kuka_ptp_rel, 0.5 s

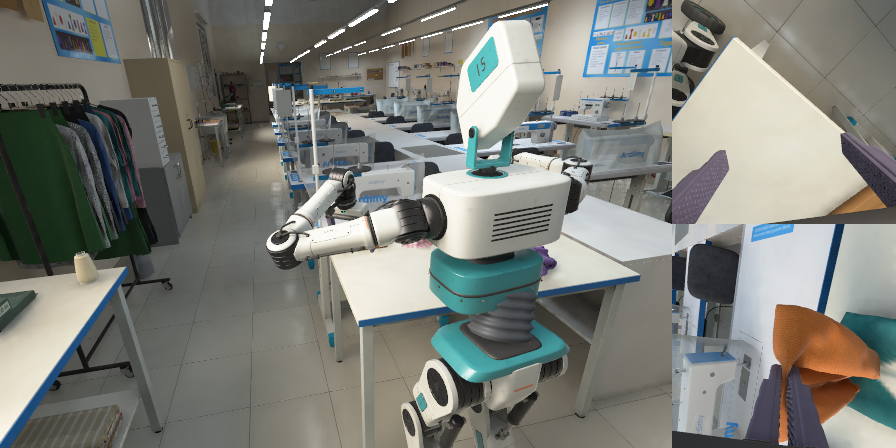R joints 88 60 -87 63 -100 41 101, 720 -520 237, 76 -6 -64, -64 4 -77, 8. L joints 51 68 -35 130 -91 98 -172, 379 259 209, 17 -19 -97, 73 68 0, 128. Torso joints 354. Base. Camera -691 648 743, 89 -27 -37, -31 -95 -5

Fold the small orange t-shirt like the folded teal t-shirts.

R: PTP_REL {A1 5.83, A2 -1.30, A3 -0.07, A4 0.11, A5 3.24, A6 18.55, A7 -1.27}
R: GRIP(5.4)
